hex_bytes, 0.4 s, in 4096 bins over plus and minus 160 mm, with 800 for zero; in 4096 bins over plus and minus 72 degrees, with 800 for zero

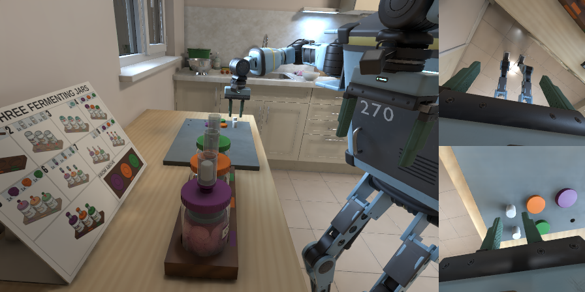R 89 315 1057, -1 100 -1, -100 -1 2, 36. L 267 152 377, 0 100 0, -37 0 93, 110. Base. Camera 396, 2 41 91, 100 -5 0

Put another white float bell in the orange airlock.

7FA7F28C1800800800AB4800800800800800800000800800800
